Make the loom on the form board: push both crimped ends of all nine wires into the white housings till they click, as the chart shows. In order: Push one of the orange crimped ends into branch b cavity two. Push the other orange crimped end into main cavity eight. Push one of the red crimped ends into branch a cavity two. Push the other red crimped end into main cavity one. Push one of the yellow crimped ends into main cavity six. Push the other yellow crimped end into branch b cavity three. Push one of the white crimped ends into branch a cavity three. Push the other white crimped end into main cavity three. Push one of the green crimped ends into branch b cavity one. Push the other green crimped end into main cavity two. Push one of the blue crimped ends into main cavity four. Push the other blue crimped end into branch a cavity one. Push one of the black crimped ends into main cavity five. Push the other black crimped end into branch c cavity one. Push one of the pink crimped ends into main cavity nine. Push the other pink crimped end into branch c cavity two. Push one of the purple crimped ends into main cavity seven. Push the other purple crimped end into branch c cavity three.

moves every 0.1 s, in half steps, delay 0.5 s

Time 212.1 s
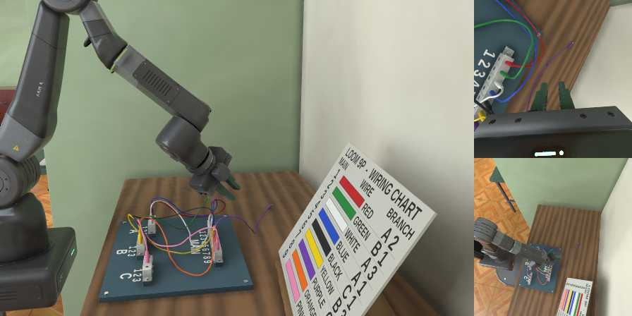C514 R500592522551569551549428548019e418473494

R537504569541528540500
R536514569539528543500
R534528568536526544500
R532550562530522544500
R526566555524520543500
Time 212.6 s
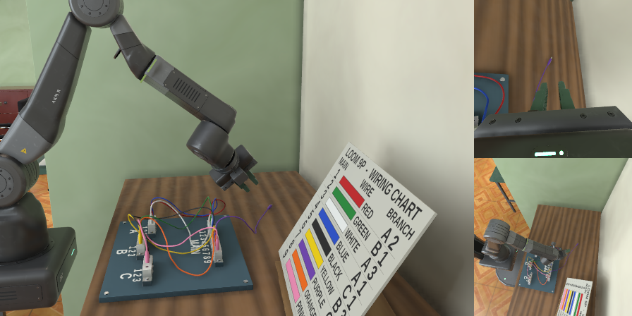C514 R511593542544563563581441502019e429481501

R517564542517514533500
R511548528512510521500
R505524513505506512500
hold
R498498499
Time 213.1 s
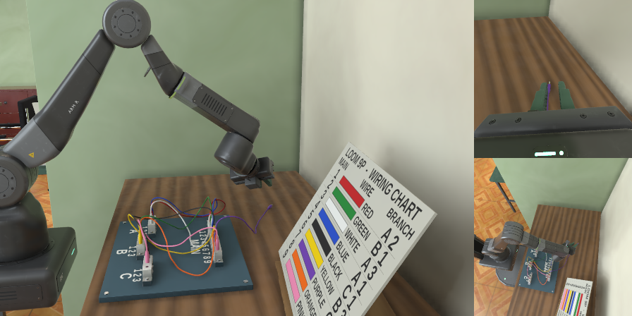C514 R521602560536558573593484467019e444494509

hold
hold
hold
hold
R499498502
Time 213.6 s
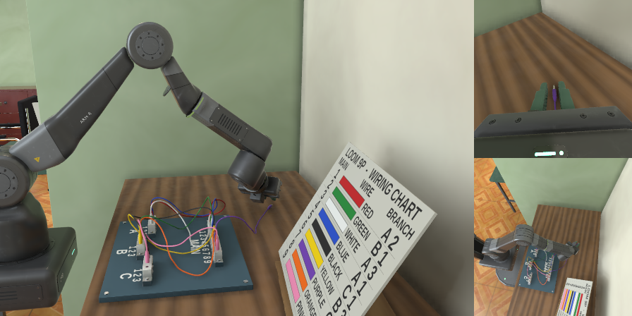C514 R523611565532558575592500461019e449500511

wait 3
R499510497
R498522495
R499526493
R500522496
R499516497
R498510499
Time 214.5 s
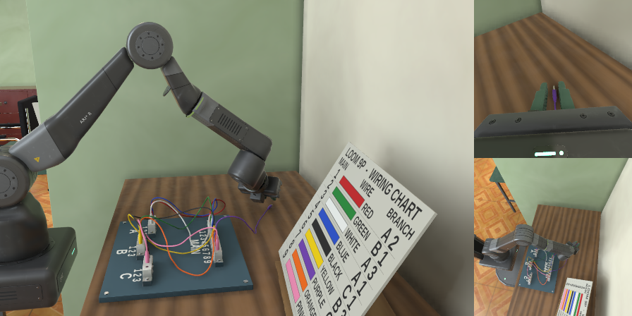C514 R523611566532558575592500461019e450501511

R498504499
hold
hold
R498500499500500500481
hold
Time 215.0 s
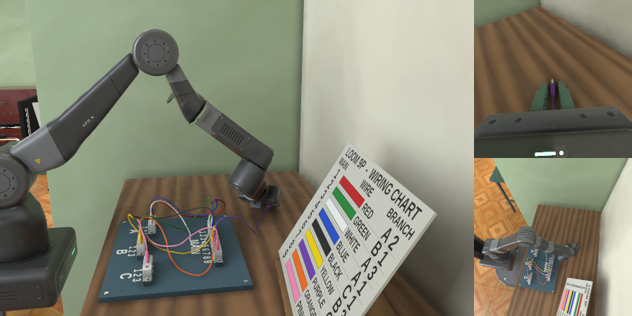C514 R523617565532558575592500461019e453505511

hold
hold
hold
hold
hold
hold
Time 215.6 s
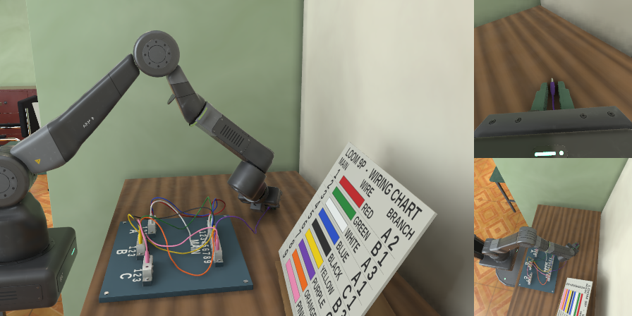C514 R523618565532557575592500461007e453505511

R489474486497494492500
R481448471493488483500
R472426457487480472500
R467420453484474463500
R466418450481468457500
R466418450478464454500
R466418450477464451500
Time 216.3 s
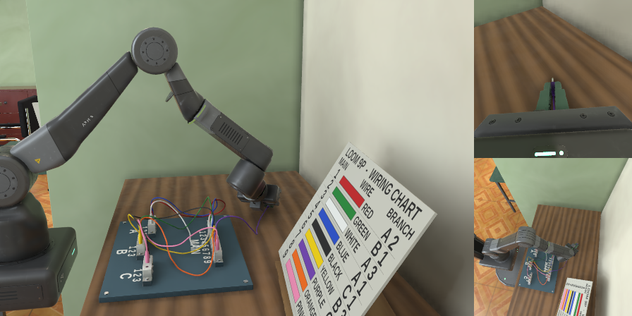C514 R521612562532557575593493465007e449500509

R466418450478464449500
R466418450475464450500
R466420450475466450500
R466424452475466450500
R466428450473466451500
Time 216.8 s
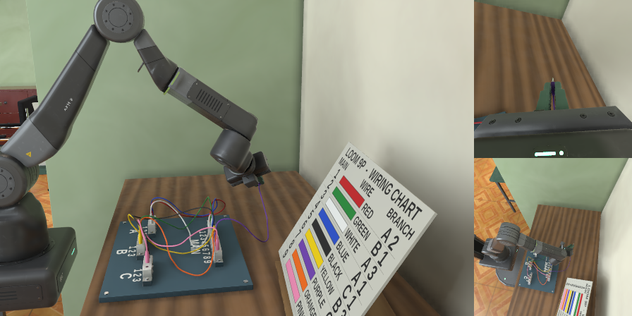C514 R513590548534558574587451498007e433483500

R465438448472466453500
R464446447472466453500
R463456444469464454500
R461462443466464455500
R459466442466464457500
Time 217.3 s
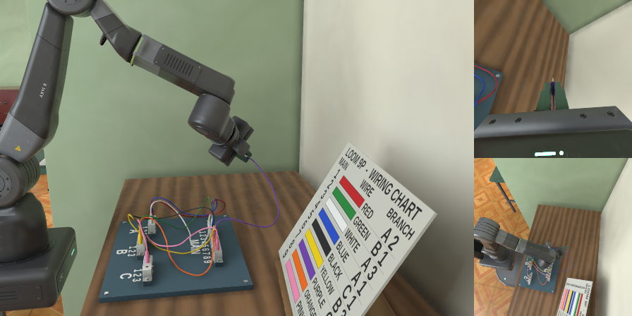C514 R503569534537558572549422538007e412471494

R459466442466464457500
R462466441466464457500
R462468441465464458500
R462468441464466460500
R462468441461466461500
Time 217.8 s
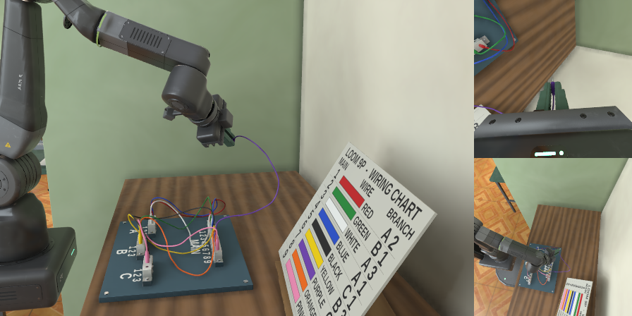C514 R493557519540562568496428569007e394465490

R458474440460464463500
R457482437459462465500
R455498432458460468500
R451514427457458474500
R448530424456454481500
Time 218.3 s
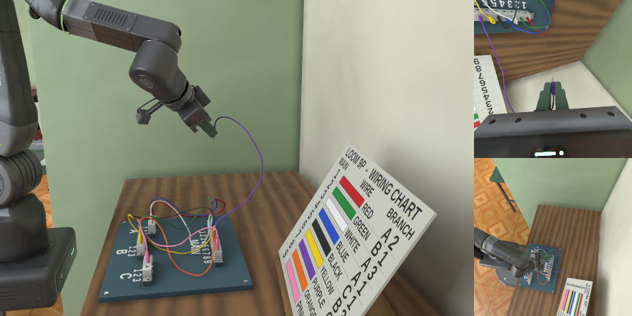C514 R483548502544567560448465578007e378462489

R448538419457452483500
R445542416460450487500
R445546413462448491500
R446558414469446496500
R449574422477446502500
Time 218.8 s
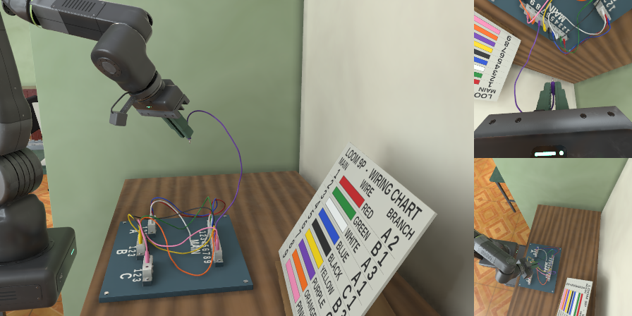C514 R470549482543576549417512554007e369462491

R467600448493456514500
R486620478506468525500
R496622494513480528500
R500608500515488525500
R499590502512494521500
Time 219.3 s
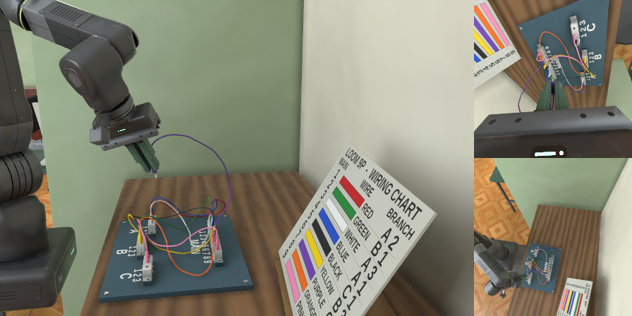C514 R455563459527587541404529502007e378462486

R497572501509498518500
R497556501507500512500
R499542502505500509500
R499522502502500505500
R499506502
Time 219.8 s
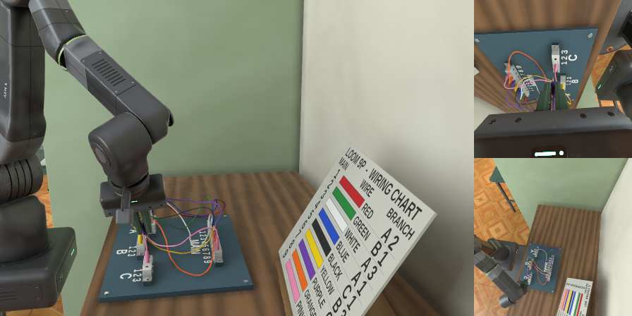C514 R453593456498585553401507485007e410473467

hold
hold
hold
hold
R498498504
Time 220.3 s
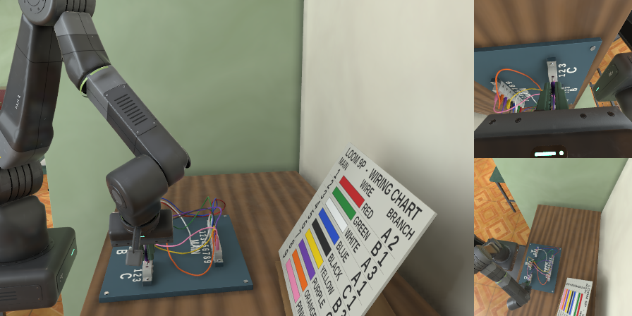C514 R453603456491582557401500485007e420479462

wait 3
R496502503
R496506503
R497510501
R497512501
R497508501
hold
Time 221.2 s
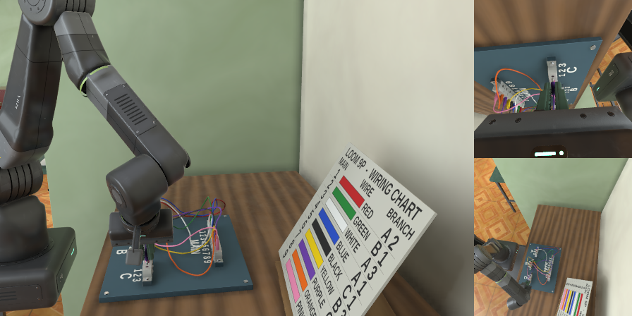C514 R453603457491582556401500485007e419479462

hold
hold
R497508501
R497514501
R497518501
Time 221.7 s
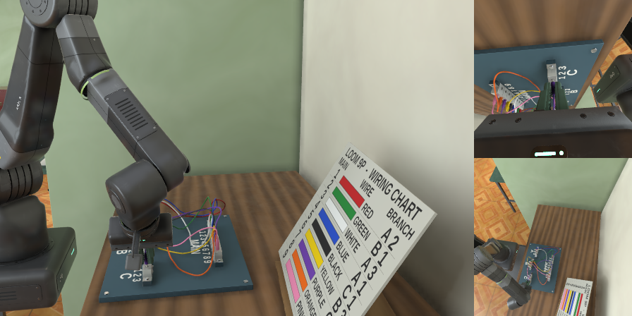C514 R453605457492582557401500485007e421480461

R496520503
R496514503
R496512503497500501512
R496506503
R496500503
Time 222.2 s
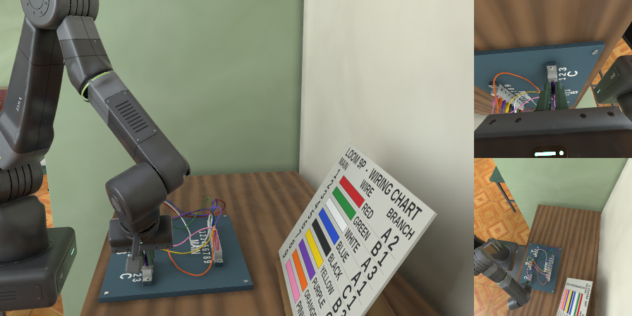C514 R453607457492582557401501485007e422481460

hold
R499496502
hold
hold
hold
